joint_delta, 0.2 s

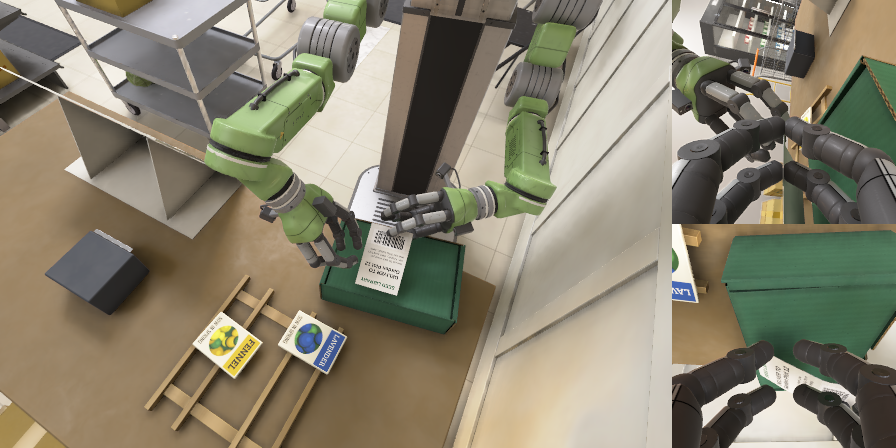R joints 4 22 50 32 84 -132 -127, 615 -94 922, -2 57 -82, -100 -1 2, 13, tips 19 -14 147, 18 15 147, -18 14 147, -18 -14 147. L joints -1 -19 37 79 99 -72 -48, 538 -30 924, 48 -87 -11, -24 0 -97, 0, tips 18 7 146, 18 -6 146, -18 -7 146, -18 7 146. Torso joints 681. Base. Camera 899 -25 1460, -52 -16 -84, -29 96 0

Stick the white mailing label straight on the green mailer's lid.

R479496480515476534490499t500499501i500500500m500500500r500500500 L499484516498471484576500t500499499i500503498m500504498r500496498 B500500500
